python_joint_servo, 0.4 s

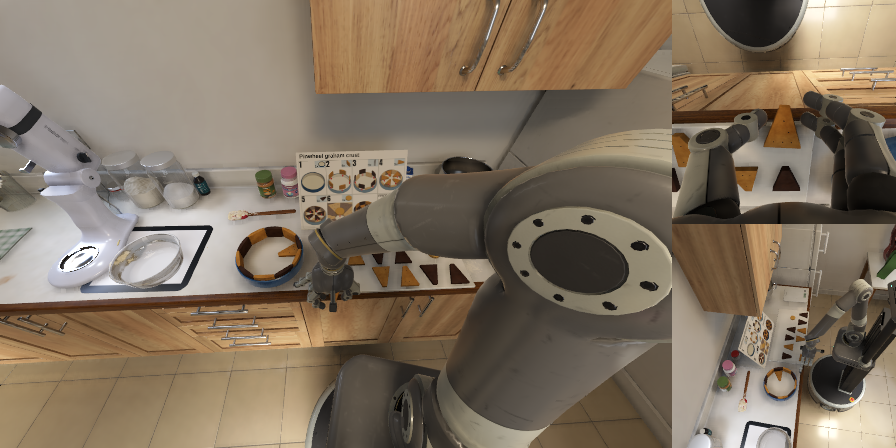R joints 1 8 45 136 -22 44 -57, 325 237 31, 3 0 -100, -15 99 0, 45, tips 0 -35 176, 30 33 178, 0 33 178, -30 117 163. Torso joints 739. Base. Head 11 47. Camera 18 171 694, 67 13 -73, 18 -98 0
arm.servo_j([0.019, 0.135, 0.794, 2.381, -0.387, 0.762, -1.001])
arm.gripper.move(0.045)
arm.move_thumb(0.000, -0.035, 0.176)
arm.move_index(0.030, 0.033, 0.178)
arm.move_middle(0.000, 0.033, 0.178)
arm.move_ring(-0.030, 0.117, 0.163)
torso.move(0.739)
base.move(0.000, 0.000, 0.000)
head.move(0.186, 0.822)

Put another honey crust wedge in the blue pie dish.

arm.servo_j([0.017, 0.138, 0.792, 2.381, -0.390, 0.760, -0.997])
arm.gripper.move(0.035)
arm.move_thumb(0.000, -0.027, 0.176)
arm.move_index(0.030, 0.025, 0.178)
arm.move_middle(0.000, 0.025, 0.178)
arm.move_ring(-0.030, 0.125, 0.157)
base.move(0.000, 0.000, 0.001)
head.move(0.184, 0.821)
